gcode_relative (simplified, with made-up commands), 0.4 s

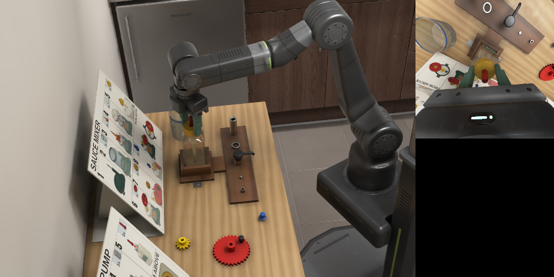R 279 488 161, 1 0 -100, -99 -16 -1, 45. Base. Camera -933 1049 1278, 67 -34 -66, -50 -86 -7

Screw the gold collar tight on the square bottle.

G91 G1 X0.0 Y0.0 Z0.0 A0.0 B0.0 C0.0 S56.5
